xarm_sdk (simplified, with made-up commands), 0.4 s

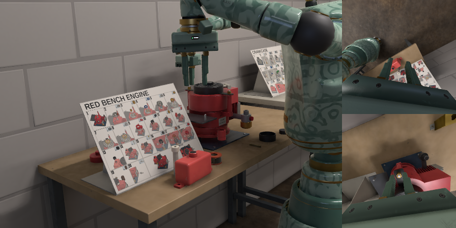R 503 -285 993, 0 0 -100, -69 -72 0, 21. L 468 399 1111, 1 -1 -100, 100 10 0, 34. Base. Camera 458 1359 1263, 8 -97 -24, -100 -7 -5
right.set_servo_cartesian([503.2, -285.0, 993.3, -179.8, 0.0, -43.8])
right.set_gripper_position(161)
left.set_servo_cartesian([468.2, 399.3, 1111.0, 179.7, 0.4, 95.5])
left.set_gripper_position(266)
base.move(0.0, 0.0, 0.0)

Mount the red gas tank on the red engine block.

right.set_servo_cartesian([489.1, -336.5, 1061.3, -179.7, 0.0, -19.7])
left.set_servo_cartesian([467.9, 399.4, 1111.1, 179.7, 0.4, 95.5])
base.move(0.0, -0.1, 0.0)
